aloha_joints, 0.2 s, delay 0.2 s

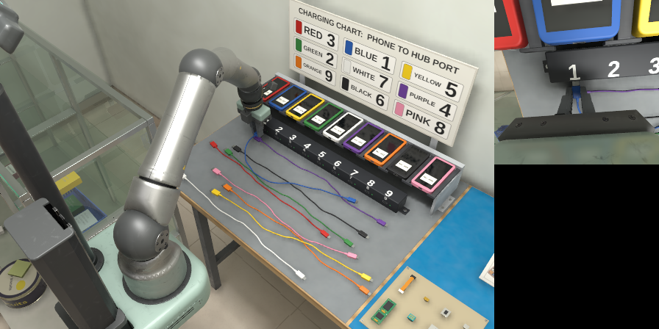R joints -20 52 6 82 -11 42 31, 618 245 851, 10 0 -100, 1 -100 0, 15. Torso joints 535. Base. Camera -172 -628 1879, 45 54 -71, 72 -69 -7
[-0.343, 0.900, 0.112, 1.432, -0.190, 0.734, 0.536, 0.13, 0.535, 0.000, 0.000, 0.000]

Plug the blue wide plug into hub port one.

[-0.338, 0.921, 0.114, 1.392, -0.189, 0.753, 0.526, 0.00, 0.535, 0.000, 0.000, 0.000]
